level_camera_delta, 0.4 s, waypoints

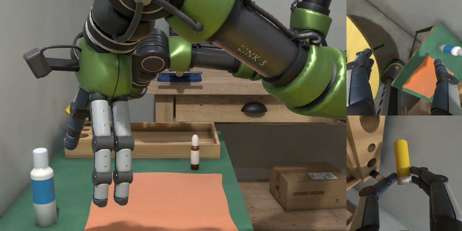R -209 206 1033, -88 27 40, -45 -77 -46, 25, tips 0 -22 145, 12 19 147, -12 20 146. L -99 175 463, -18 98 1, -48 -10 87, 126, tips 0 75 145, 12 -74 147, -12 -74 147. Base. Camera 352, 0 25 97, 100 0 0

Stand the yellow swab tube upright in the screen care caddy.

R488490525547481464485t500510497i500492498m500491498 B500500500
